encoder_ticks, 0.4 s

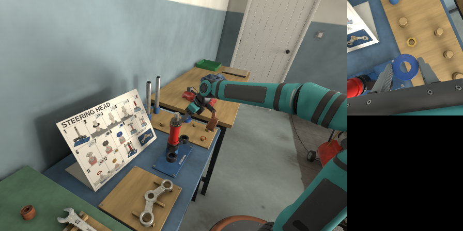R joints 7 -7 114 13 48 151, 665 -42 139, 42 11 -90, 26 -97 1, 54. Camera 124 575 642, 61 -59 -52, -64 -76 11
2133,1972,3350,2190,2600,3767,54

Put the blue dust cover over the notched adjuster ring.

2071,1947,3258,2199,2725,3739,44
